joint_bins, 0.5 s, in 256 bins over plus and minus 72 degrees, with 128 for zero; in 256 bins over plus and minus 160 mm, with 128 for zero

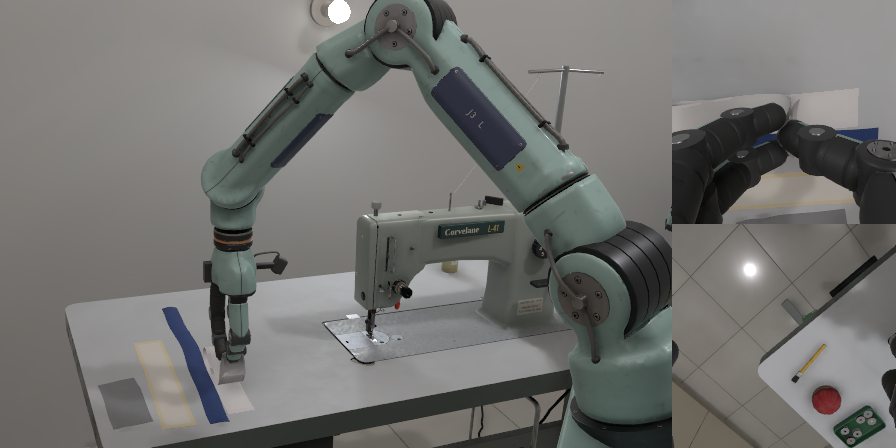R joints -34 45 -2 76 -41 84 -75, 592 60 1028, 0 0 -100, 0 100 0, 152, tips 0 -92 177, 15 90 178, -15 90 178. L joints 62 25 -25 96 0 48 -62, 145 781 830, 0 0 -100, -75 -66 0, 0, tips 0 7 174, 15 -8 177, -15 -8 177. Torso joints 477. Camera -909 211 1427, 89 34 -30, 37 -93 4

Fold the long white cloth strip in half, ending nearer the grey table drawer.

128 128 128 128 128 128 128 255 128 128 128 128 128 128 128 128 128 130 128 128 131 130 125 128 0 128 128 128 128 128 128 128 128 128 128
